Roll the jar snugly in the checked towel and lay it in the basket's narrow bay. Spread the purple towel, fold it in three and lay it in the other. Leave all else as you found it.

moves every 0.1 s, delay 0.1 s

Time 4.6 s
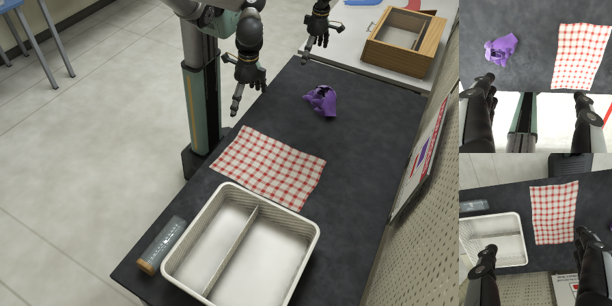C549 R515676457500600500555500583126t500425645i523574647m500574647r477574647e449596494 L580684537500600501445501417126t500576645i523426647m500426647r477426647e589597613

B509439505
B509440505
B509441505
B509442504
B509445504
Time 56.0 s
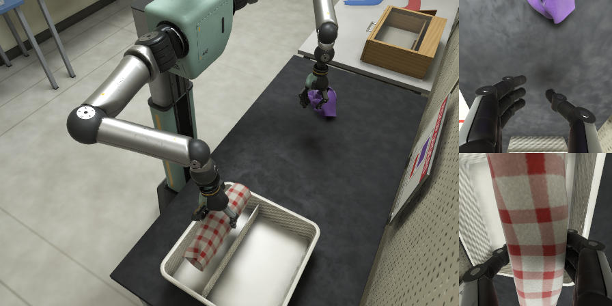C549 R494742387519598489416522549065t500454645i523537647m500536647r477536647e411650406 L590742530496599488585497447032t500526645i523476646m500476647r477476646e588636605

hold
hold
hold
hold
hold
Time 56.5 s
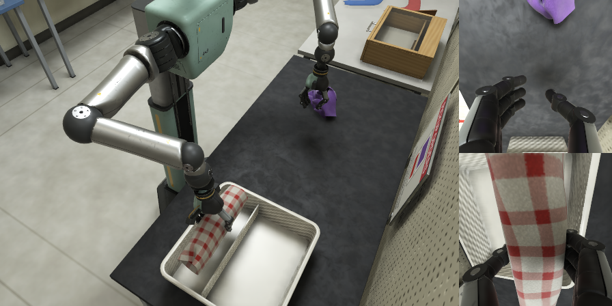C549 R492742385519598490416522550065t500454645i523537647m500536647r477536647e409651407 L590743530496599488585497447032t500526645i523476646m500476647r477476646e588636605

hold
hold
hold
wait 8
R499506502
R499516503499500500500
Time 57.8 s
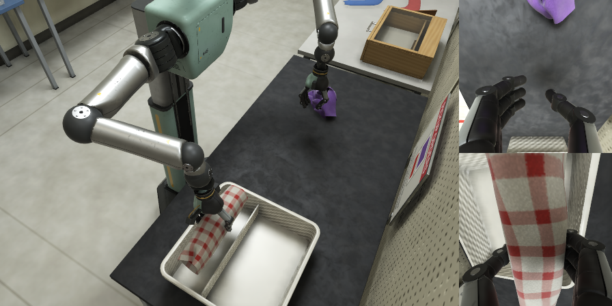C549 R492742385519598490416522550065t500454645i523537647m500536647r477536647e409651407 L590743530496599488585497447032t500526645i523476646m500476647r477476646e588636605

R499529504
R500538505
R500541504
R499540503
R499536502
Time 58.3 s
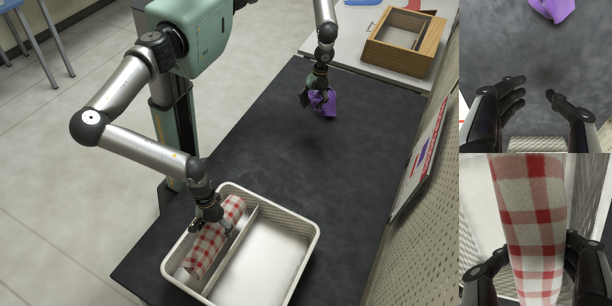C549 R492759386518598489416521550065t500454645i523537647m500536647r477536647e414653405 L590743530496599488585497447032t500526645i523476646m500476647r477476646e588636605

R500530502
R500520502
R500510501
hold
hold
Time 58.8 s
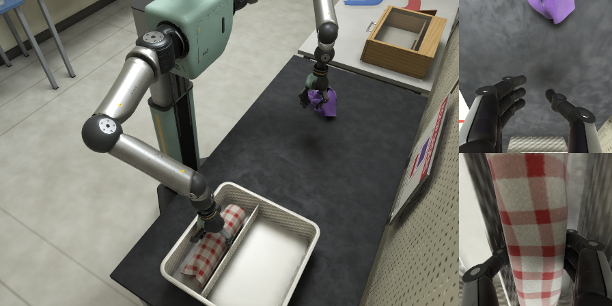C549 R492774386518598489416522550065t500454645i523537647m500536647r477536647e420655403 L590743530496599488585497447032t500526645i523476646m500476647r477476646e588636605

R499497502
hold
hold
hold
hold
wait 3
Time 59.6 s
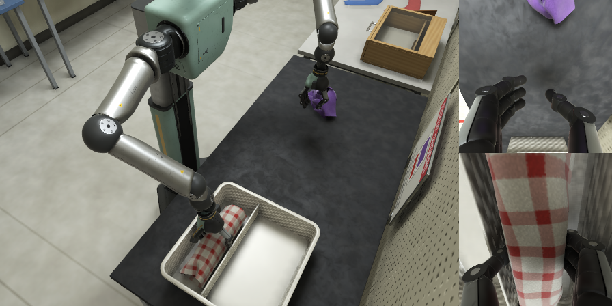C549 R491774387519598489416522550065t500454645i523537647m500536647r477536647e420656403 L590743530496599488585497447032t500526645i523476646m500476647r477476646e588636605

R500498501
R500499501
R499500502
R499502502m500484497
R499502502t500521498i500490499m500490499r500491499
R499502502t500508500i500501500m500501500r500502500
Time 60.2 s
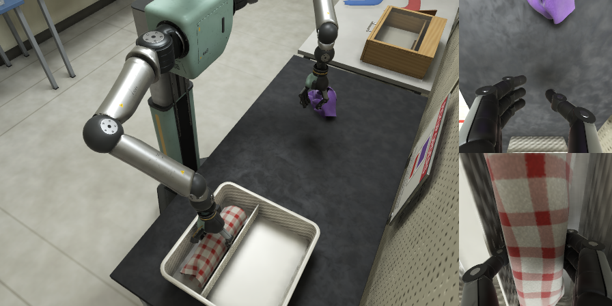C549 R492775387519598488416522549065t500454645i523536646m500536647r477536647e421656403 L590743530496599488585497447032t500526645i523476646m500476647r477476646e588636605

Rt500499500i500509500m500509500r500510500
Rt500498501i500510500m500511500r500511500
Ri500510500m500510500r500510500
Ri500504500m500505500r500504500
Rt500499500m500501500
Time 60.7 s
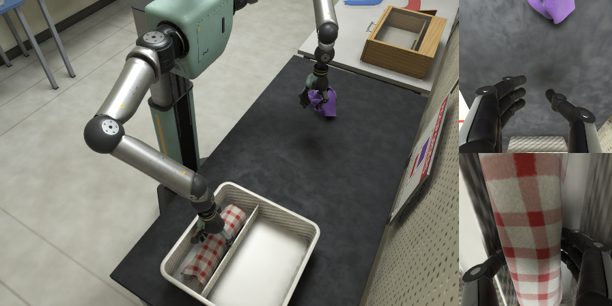C549 R492776387519598489416522550078t500451645i523547647m500547647r477547647e421656403 L590743530496599488585497447032t500526645i523476646m500476647r477476646e588636604

hold
hold
R500499500
hold
R501499500t500501500
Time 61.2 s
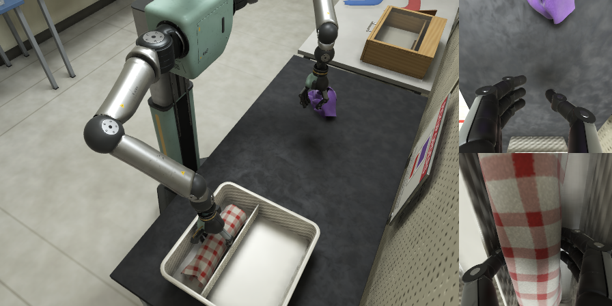C549 R492776387519598489416522550079t500451645i523547647m500547647r477547647e421656403 L590743530496599488585497447032t500526645i523476646m500476647r477476646e588636605

hold
R501497500
R501488500m500501500
R501477501t500504500i500498500m500499500r500498500
R500466501t500507500i500496500m500497500r500496500
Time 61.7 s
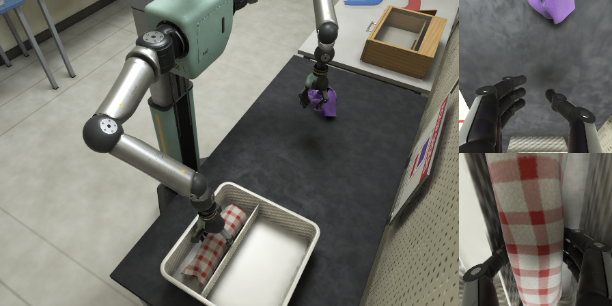C549 R492773386519598489416522550077t500453645i523547647m500547647r477547647e421656403 L590743530496599488585497447032t500526645i523476646m500476647r477476646e588636605

R500458502t500508500i500495500m500496500r500496500
R503456507t500497500i500501500m500500499r500501500
R507458512
R512460517m500502500
R515463520m500501500
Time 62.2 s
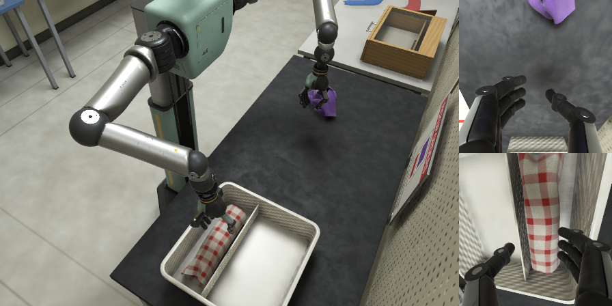C549 R495751390519597488416522550074t500454645i523546647m500546646r477546647e413652405 L590743530496599488585497447032t500526645i523476646m500476647r477476646e588636605

R513471518
R509481513
R504490507
hold
hold
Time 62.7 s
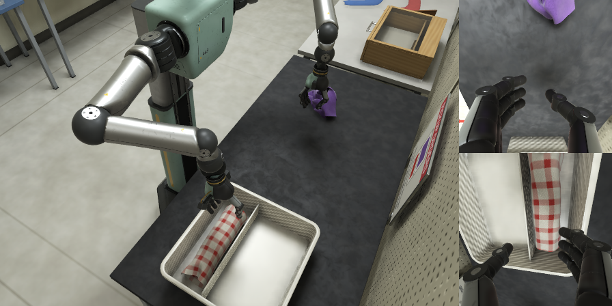C549 R500740396519598489416522550077t500452645i523546647m500546647r477546647e415650404 L590743530496599488585497447032t500526645i523476646m500476647r477476646e588636604

hold
hold
R500499502
R501499503
hold
hold
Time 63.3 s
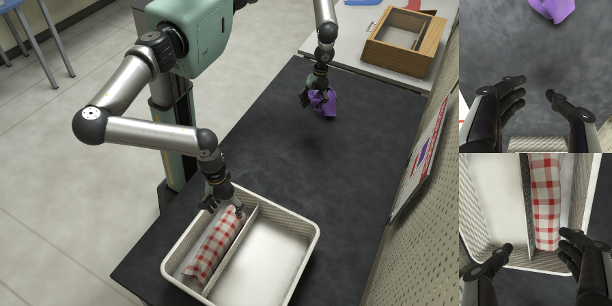C549 R500740397519598489416522550077t500452645i523546647m500546647r477546647e416650404 L590743530496599488585497447032t500526645i523476646m500476647r477476646e588636605

hold
Lt500502501i500495501m500498501r500496501
Lt500514504i500481504m500486503r500483503
Lt500528505i500453500m500468504r500449499
Lt500541501i500439491m500459500r500435489
Lt500538497i500445484m500463497r500446484
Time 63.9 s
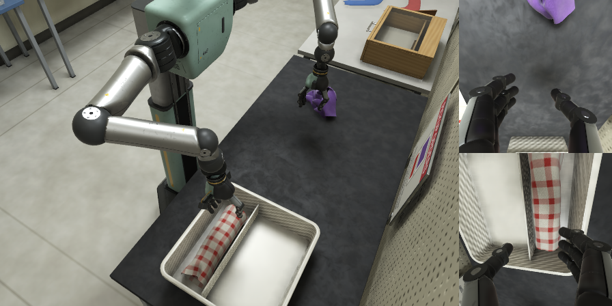C549 R500740397519598489416522550077t500452645i523546647m500546647r477546647e416650404 L590743530496599488585497447068t500541650i523447650m500456651r477446650e588636605

Li500463482
Lt500515496r500487491
Lr500490492
Li500496496
Rt500498500i500503500m500501500r500503500
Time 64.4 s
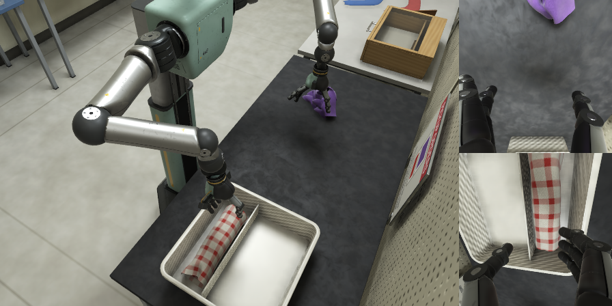C549 R500740397519598489416522550077t500452645i523546647m500546647r477546647e416650404 L590743530496599488585497447126t500574646i523401632m500427647r477401632e588636605

Rt500491502i500513500m500508502r500518500 Li500496496
Rt500482502i500537495m500518502r500534495 Li500497498
Rt500479501i500543490m500524500r500539491
Rt500482499i500537486m500519498r500533488 Li500496496
Ri500522487m500511498r500522489 Li500498498
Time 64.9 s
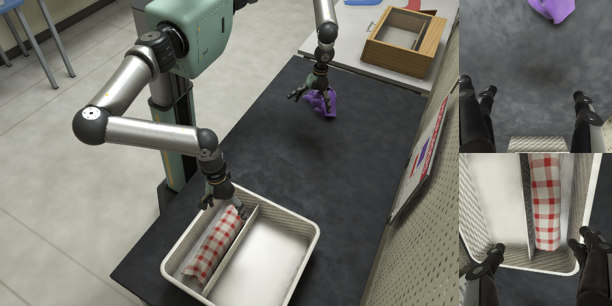C549 R500740397519598489416522550115t500435647i523584642m500567648r477582642e416650404 L590743530496599488585497447126t500575645i523399631m500426647r477398629e588636605

Rt500491498i500514490r500512492
Rt500495499r500510492
Rt500497499
B500503500
B500510500
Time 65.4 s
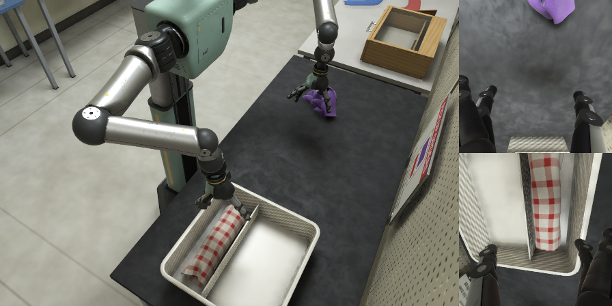C549 R500740397519598489416522550126t500424645i523603629m500574646r477602630e416650404 L590743530496599488585497447126t500575645i523398629m500426647r477398629e588636605

B499521500
R501498504499500500500 B499533501
B499543501
B499551501
B498557501
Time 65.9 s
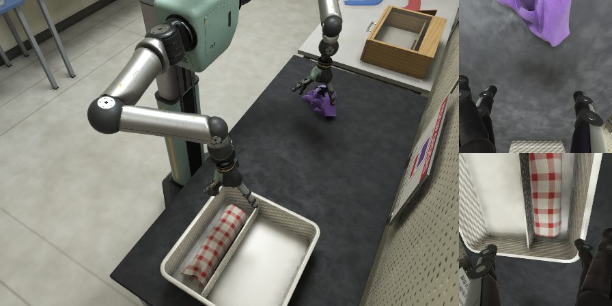C549 R508740411519597489416522549126t500424645i523603629m500574646r477603629e423650416 L598743545496599488585497447126t500575645i523398629m500426647r477398629e594636617

B498562501
B498564501
R499499501 B498564501
B498563501
B498560501
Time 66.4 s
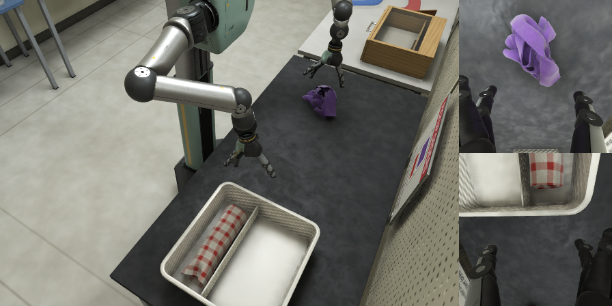C549 R526740442519598489416522549126t500424645i523603629m500574646r477603629e440650445 L615743576496599488585497448126t500575645i523398629m500426647r477398629e610636647

B498554501
B498547501
B499538501
B499528500
B500517500
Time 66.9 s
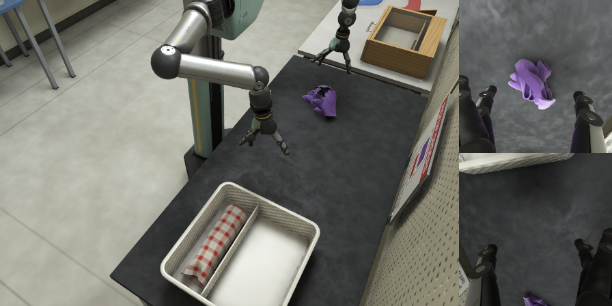C549 R539739466519597488415522549126t500424645i523603629m500574646r477603629e454650470 L628743600496599487585497448126t500575645i523398629m500426647r477398629e624636672

hold
hold
hold
hold
hold
